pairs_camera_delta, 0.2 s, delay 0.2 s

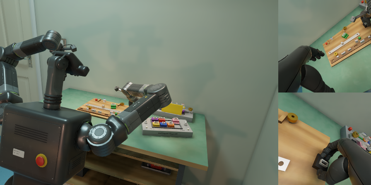R -41 132 1284, -9 94 34, 50 -26 83, 30, tips 15 25 124, 24 70 125, 6 70 125, -10 40 66, -22 39 59. L -376 -88 1020, -9 94 34, -29 30 -91, 96, tips 15 12 123, 21 -106 124, 4 -106 125, -13 -107 122, -28 -104 102. Base. Camera 598, 9 -94 -34

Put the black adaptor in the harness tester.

R: position x=+0 y=+0 z=+0 grip=-19 thumb thumb_x=+2 thumb_y=+25 thumb_z=-8 index index_x=-2 index_y=-13 index_z=-3 middle middle_x=+0 middle_y=-12 middle_z=-4 ring ring_x=-1 ring_y=+0 ring_z=-3 little little_x=+1 little_y=+1 little_z=-2 | L: position x=+0 y=+0 z=+0 | base forward=+0 left=+0 turn_left=+0.0
